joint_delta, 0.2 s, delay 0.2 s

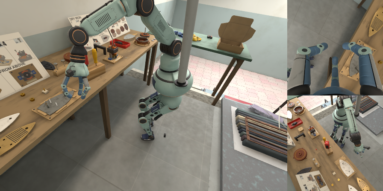R joints -40 35 72 14 48 56, 456 481 973, 5 41 -91, 91 -40 -13, 45, tips 0 -31 147, 27 15 147, -27 15 147. Torso joints 220. Base. Camera 193 950 1412, -7 -75 -66, -99 0 10

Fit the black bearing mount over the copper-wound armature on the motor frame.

R433575502541473460499t500500500i500500500m500500500 B500500500
